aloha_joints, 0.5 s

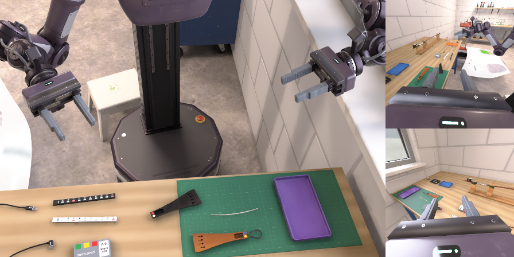R joints -8 25 40 131 -67 -16 -125, 501 -301 228, 90 37 -25, 39 -92 5, 59. L joints 66 66 -58 90 -53 54 -135, 533 182 249, 6 -96 -26, -100 -5 -4, 53. Torso joints 662. Camera 1047 -225 836, -60 20 -77, 29 96 3
[1.144, 1.150, -1.016, 1.573, -0.928, 0.947, -2.362, 0.48, -0.137, 0.434, 0.695, 2.293, -1.170, -0.276, -2.187, 0.54, 0.662]

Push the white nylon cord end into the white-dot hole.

[1.382, 0.806, -1.281, 1.313, -1.105, 0.648, -2.478, 0.15, 0.063, 0.784, 0.361, 2.084, -1.228, -0.249, -1.416, 0.33, 0.662]
